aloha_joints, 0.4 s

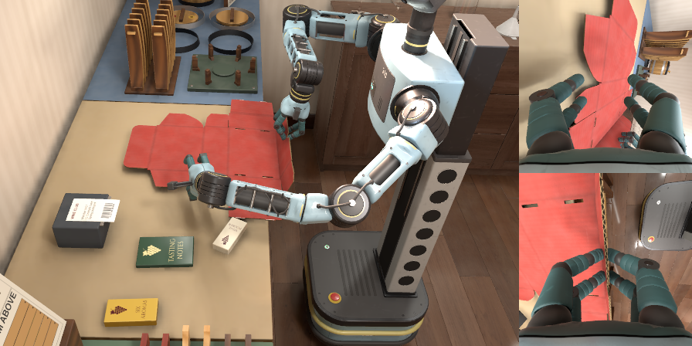R joints 86 27 -91 124 74 -91 -80, 364 -28 876, 20 -1 -98, -98 5 -20, 0, tips 18 -8 127, 19 5 127, -19 7 128, -19 -5 127. L joints 51 40 -39 65 106 -69 108, 623 192 895, 28 -80 -53, 10 -52 85, 58, tips 19 37 131, 19 -37 131, -19 -37 131, -19 37 131. Torso joints 628. Base. Camera 518 1216 1803, -5 -75 -66, -100 2 5
[0.892, 0.694, -0.683, 1.137, 1.856, -1.212, 1.882, 0.52, 0.019, 0.037, 0.131, 0.019, -0.037, 0.131, -0.019, -0.037, 0.131, -0.019, 0.037, 0.131, 1.500, 0.466, -1.591, 2.161, 1.284, -1.592, -1.396, 0.00, 0.018, -0.008, 0.127, 0.019, 0.005, 0.127, -0.019, 0.007, 0.128, -0.019, -0.005, 0.127, 0.628, 0.000, 0.000, 0.000]

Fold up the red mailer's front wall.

[0.862, 0.568, -0.553, 0.838, 2.021, -1.217, 1.655, 0.52, 0.019, 0.037, 0.131, 0.019, -0.036, 0.131, -0.019, -0.037, 0.131, -0.019, 0.036, 0.131, 1.503, 0.443, -1.709, 2.297, 1.017, -1.621, -1.245, 0.00, 0.018, 0.011, 0.117, 0.019, -0.025, 0.104, -0.019, -0.024, 0.104, -0.019, 0.025, 0.105, 0.628, 0.000, 0.000, 0.000]
